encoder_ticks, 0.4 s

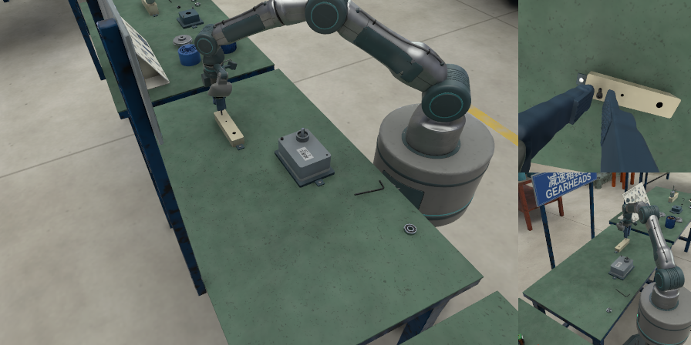R joints 61 52 63 0 65 -41, 366 -617 895, -1 0 -100, 35 94 0, 17. Torso joints 119. Base. Camera 1029 326 1717, -46 -53 -72, -71 70 -6
2746,2635,2766,2046,2791,1583,17,119,0,0,2048

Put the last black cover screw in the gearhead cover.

2750,2650,2774,2051,2765,1572,17,119,0,0,2048
